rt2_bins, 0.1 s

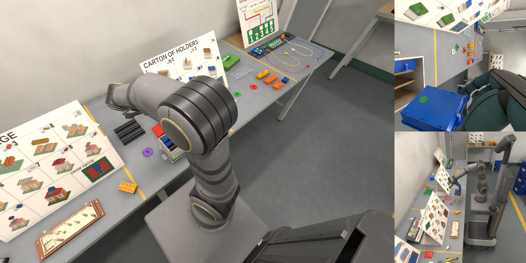R 321 -82 990, -60 -21 -77, 33 -94 0, 37, tips 13 5 104, 13 73 105, 5 36 59. Base. Head -40 55. Camera -5 113 1467, 44 -37 -82, -64 -77 0

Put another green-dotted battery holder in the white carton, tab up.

0 134 122 123 128 128 112 148 128 128 128 128 128 128 128 128 128 128 128 128 128 128
